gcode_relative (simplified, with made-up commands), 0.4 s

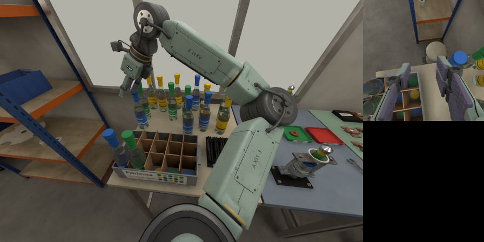R 635 257 286, 8 56 -82, 99 -16 -1, 46. Base. Head 6 42. Camera 239 9 507, 74 8 -67, 11 -99 0

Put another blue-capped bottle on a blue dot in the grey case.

G91 G1 X69.8 Y24.5 Z-0.5 A0.3 B0.0 C-3.9 S45.8
